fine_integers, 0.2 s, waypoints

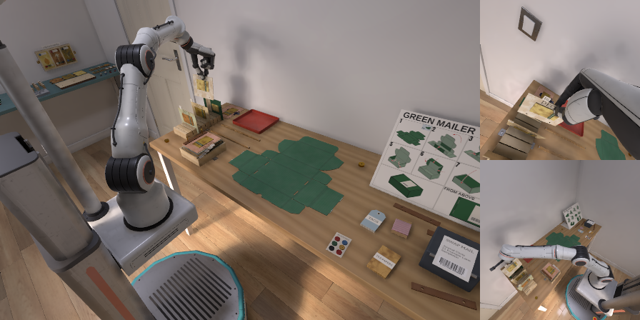R 727 401 275, -1 1 -100, 100 -6 -1, 0, tips 21 60 175, 23 76 178, 9 64 89, -14 61 79, -31 60 72. Base. Camera -144 -701 749, 55 58 -60, 66 -74 -10
72660,40145,27539,-22695,-21442,-13,0,2098,6015,17512,2322,7621,17800,918,6369,8881,-1440,6076,7940,-3111,5954,7208,0,0,0

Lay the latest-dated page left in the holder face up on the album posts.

71042,38249,28131,-22963,-20026,50,0,2472,8722,16300,2899,4573,16349,915,6406,8843,-1463,6103,7924,-3035,5913,7244,0,1,1
